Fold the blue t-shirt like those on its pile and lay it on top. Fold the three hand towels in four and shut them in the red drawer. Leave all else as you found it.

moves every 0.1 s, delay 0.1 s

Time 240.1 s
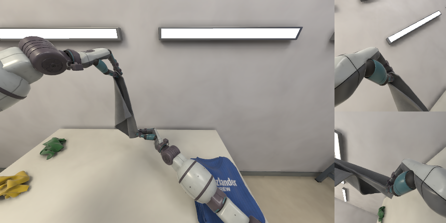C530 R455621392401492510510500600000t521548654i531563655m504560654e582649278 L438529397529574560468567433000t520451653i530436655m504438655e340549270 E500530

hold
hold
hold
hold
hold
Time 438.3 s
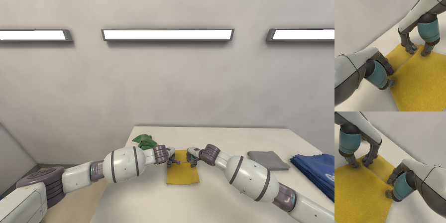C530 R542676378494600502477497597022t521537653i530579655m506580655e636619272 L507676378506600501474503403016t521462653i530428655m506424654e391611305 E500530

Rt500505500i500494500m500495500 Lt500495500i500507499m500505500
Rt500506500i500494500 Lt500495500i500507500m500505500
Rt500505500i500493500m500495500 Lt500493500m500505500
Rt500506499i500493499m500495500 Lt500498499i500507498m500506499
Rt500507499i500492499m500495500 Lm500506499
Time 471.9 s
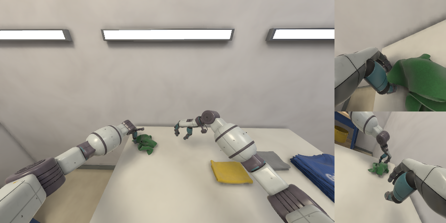C530 R526636403482598510415479547037t521529653i530587654m506587654e612622294 L429677437500600501528501404052t520482653i530409654m506410654e388602308 E500530

Li500504500m500505500
Lt501494500i500504500m500505500
Lt501494500i500504500m500505500
Lt501494500i500504500m500505500
Lt501493500i500504500m500505500
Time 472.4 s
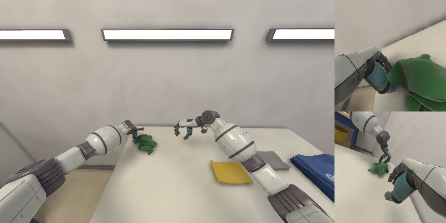C530 R526636403482598510415479547037t521529653i530587654m506587654e612622294 L429677437500600501528501404043t521480653i530415654m506417654e388602308 E500530

Lt501493500i500504500m500505500
Lt501492500i500504500m500505500
Lt501492500i500504500m500505500
L499504501t501492499i500504500m500505500
Lt500491499i500504500m500505500
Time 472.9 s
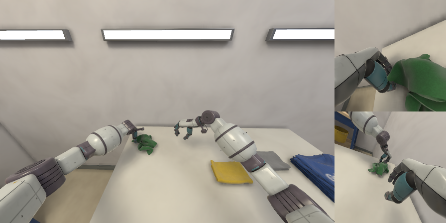C530 R526636403482598510415479547037t521529653i530587654m506587654e612622294 L429677438500600501528501404032t521475654i530421654m506425655e388602308 E500530

Lt500492499i500504500m500505500
Lt500493500i500504500m500505500
Lt500494500i500505500m500505500
Lt500493500i500505500m500505500
Lt500493500i500505500m500505500
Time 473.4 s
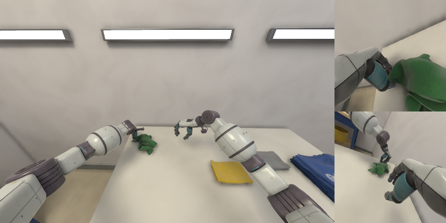C530 R526636403482598510415479547037t521529653i530587654m506587654e612622294 L429677438500600502528502404017t521468653i530428655m506433655e388602308 E500530

Lt500492500i500505500m500505500
Lt500492500i500505500
Lt500491500i500505500
Lt501490499i500506499
Lt501489499
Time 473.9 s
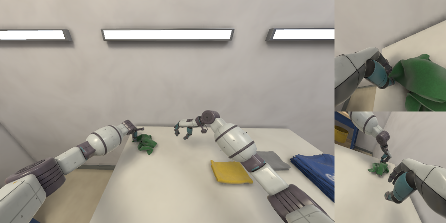C530 R526636403482598511415479547037t521529653i530587654m506587654e612622294 L429677438500600502528502404005t521462655i530435655m506439655e388602308 E500530

Lt501492498i500503499
Lt502479494i499510496m500506497
Lt504466488i499519492m501510494
Lt505457482i499526488m501513492
Li498525488
hold
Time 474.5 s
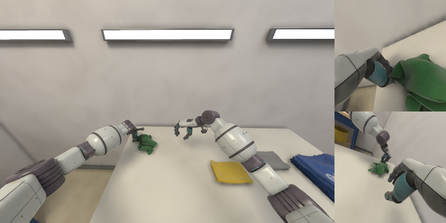C530 R526636403482598510415479547037t521529653i530587654m506587654e612622294 L429677438500600502528502404000t521459655i531438655m505439655e388602308 E500530

Lm504511494
hold
hold
hold
Lt505458482
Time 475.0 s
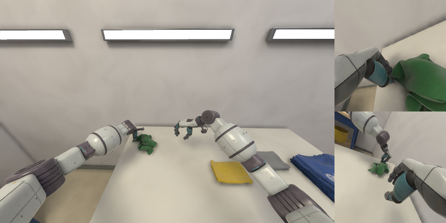C530 R526636403482598511415479547037t521529653i530587654m506587654e612622294 L429677438500600502528502404000t521458654i530438655m510439655e388602308 E500530

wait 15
L501499500501500501500
L502493499
L503484499502501500500
L503477498502502500500e490490498
L503475497502502501500e490488499
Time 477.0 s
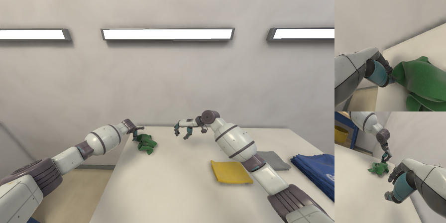C530 R526636403482598510415479547037t521529653i530587654m506587654e612622294 L430672437499600504527504404000t521458654i530438655m511439655e386602306 E500530

L504475498502502501500
L505477498502502500500
L504478498
L502481499501501500500
L502486499
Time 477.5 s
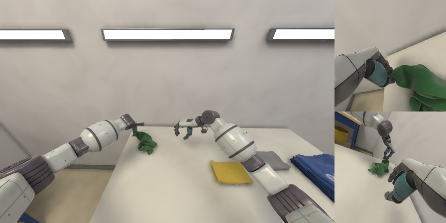C530 R526636403481598510415479547037t521529653i530587654m506587654e612622294 L432659436498600508524508403000t521458654i530438655m511439655e381597306 E500530

L501494499
L501498500
hold
L500501500
hold
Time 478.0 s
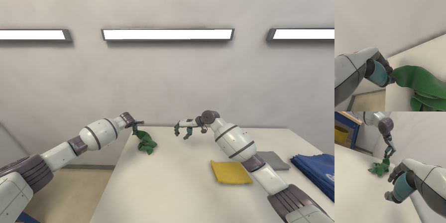C530 R526636403482598510415479547037t521529653i530587654m506587654e612622294 L432656436498600508523508403000t521458654i530438655m511439655e380596306 E500530

hold
hold
L500501500
hold
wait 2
R502499500499501502500 L502493498501501501500
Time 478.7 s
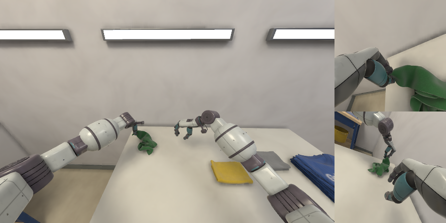C530 R526636403482598510415479547037t521529653i530587654m506587654e612622294 L432657436498600508523508403000t521458654i530438655m511438655e380596306 E500530

R505497500497502505500 L505484497502501501500
R508494500495504508500 L507473496503501501500e492490499
R509493500493505509500 L509467495504502501500e491488499
R510493500493505510500 L510464494504502501500e491488499
R509493500493505511500 L512464493503502500500e493489499
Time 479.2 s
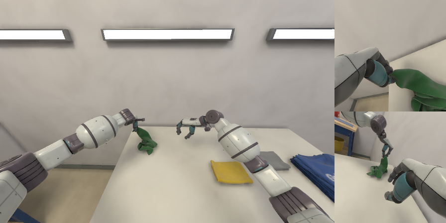C530 R529633403470595504421473554037t521529653i530587654m506587654e613623292 L436644434497599514520514403000t521458654i530438655m511438655e377593305 E500530

R509494500493506511500 L511466493503501500500e494490500
R508493500493506511500 L511465494504501501500
R507494500493506511500 L511465494504502501500
R506493500493505511500 L512464494503502501500
R506494500493505510500 L511464493503502501500
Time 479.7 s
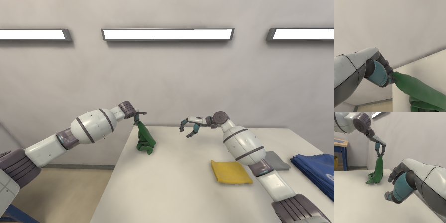C530 R532629402451587496434466566037t521529653i530587654m506587654e613626288 L442625431496598521518522404000t521458654i530438655m511438655e374587305 E500530

R505494500493506510500 L511465493504502500500e496487502
R504494500493506510500 L511465493504501500500
R503494499493505510500 L512465492503501501500
R502495499494505510500 L513465492503502501500
R502495500494505510500 L512464493504502500500e499487503
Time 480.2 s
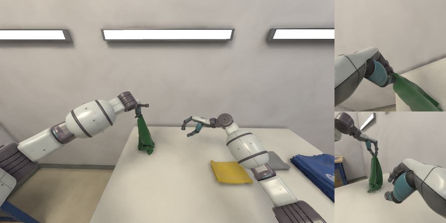C530 R534625402435575491447464577037t521529653i530587654m506587654e613629285 L448606427496596528515528405000t521458654i530437655m511438655e373582306 E500530

R502495500493505510500 L512464493504502500500e499487503
R502494500494505510500 L512463493504502501500e500487504
R501496499494505510500 L513466492504502501500e501489505
R502496499493505510500 L513465492504502500500e501489505
R502494499493505510500 L513465492503502500500e502489505
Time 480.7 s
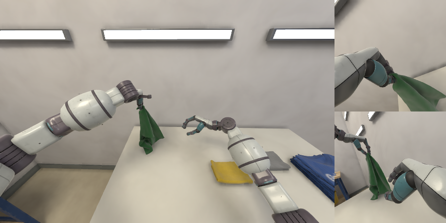C530 R534622402421561490462465586037t521529653i530587654m506587654e611633281 L455586424496593536511536407000t522458654i530437655m511438655e373575308 E500530

R502494499494505510500 L513465491504502501500e503488505
R501495499494506510500 L513466491504502501500e503488505
R501495499494506510500 L513467491504502500500e503488506
R501494499493505511500 L513468491504502500500
R500494499493505511500 L514470490503502500500
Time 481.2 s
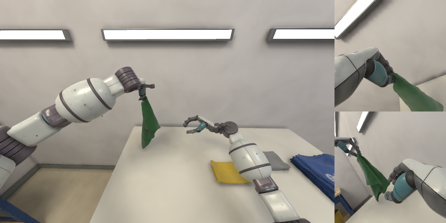C530 R535618401410543492477470593037t521529653i530587654m506587654e609638276 L462567419497590543507543410000t522458654i530437655m511438655e374569311 E500530

R499494499493506511500 L515469490503502500500
R499495498492507512500 L515471489503502500500
R497494498492507513500 L515471488504502500500e505487505
R495493498492506513500 L515471488503502500500
R494492498492506513500 L516472488503503500500
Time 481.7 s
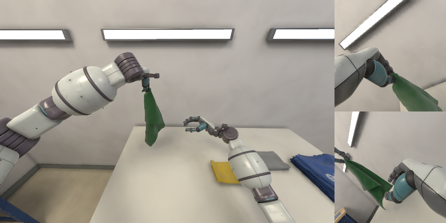C530 R534613401402521498494481598037t521529653i530587654m506587654e606644270 L470551413498587549504549413000t522458654i530437655m511438655e377563314 E500530

R494494498492507512500 L516475487503503501500
R493494499492507512500 L516475487503502501500
R492493498492506512500 L516474487503502500500e507487506
R494494498494505510500 L514480489503502500500e505489505
R496496498496504507500 L510486492
